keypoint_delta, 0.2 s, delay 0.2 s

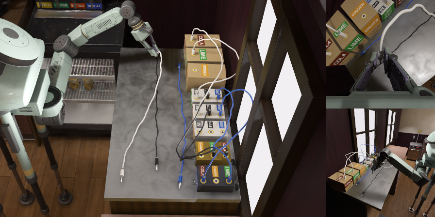R -9 1253 1518, 52 83 -20, -65 24 -72, 15. Base. Camera 1433, 2 74 67, 100 -3 0

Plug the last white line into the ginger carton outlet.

R530498475522476488549466503 B500500500
